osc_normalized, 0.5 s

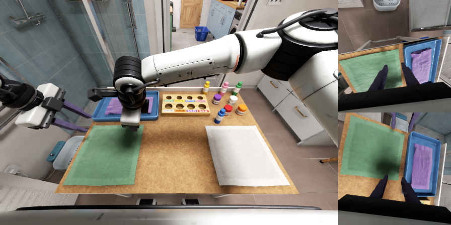R 412 138 98, 23 23 -95, 97 1 24, 49. L 408 338 98, 23 -22 -95, 97 2 23, 49. Base. Head 0 50. Camera 147 0 473, 64 0 -76, 0 -100 0

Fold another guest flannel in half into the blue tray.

[-0.309, 0.065, -0.109, -0.015, 0.241, -0.018, 0.07, -0.299, 0.038, -0.106, -0.012, 0.231, -0.010, 0.06, 0.000, 0.000, 0.000, 0.000, 0.000]
